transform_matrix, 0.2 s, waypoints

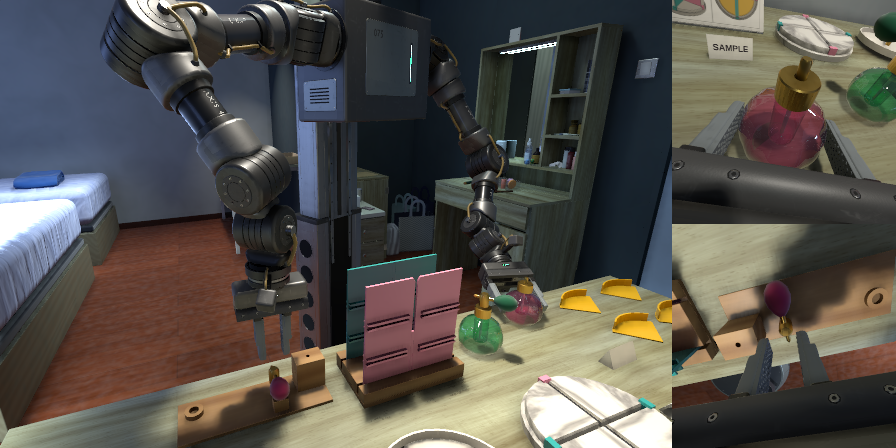R 305 -536 92, 0 0 -100, -41 -91 1, 28. L 518 -2 34, 69 -62 -37, -67 -74 0, 83. Base. Camera 749 -831 462, -68 68 -29, 71 70 -1
right matrix: 0.912 -0.410 -0.004 0.305 -0.410 -0.912 -0.004 -0.536 -0.002 0.005 -1.000 0.092; gripper: 0.028
left matrix: 0.273 -0.668 0.693 0.518 -0.250 -0.745 -0.619 -0.002 0.929 -0.004 -0.370 0.034; gripper: 0.083
base: 0.000 0.000 0.000

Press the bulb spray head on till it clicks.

right matrix: 0.914 -0.405 -0.005 0.304 -0.405 -0.914 0.004 -0.539 -0.006 -0.002 -1.000 0.079
left matrix: 0.275 -0.668 0.691 0.518 -0.248 -0.744 -0.620 -0.002 0.929 -0.001 -0.370 0.034; gripper: 0.074
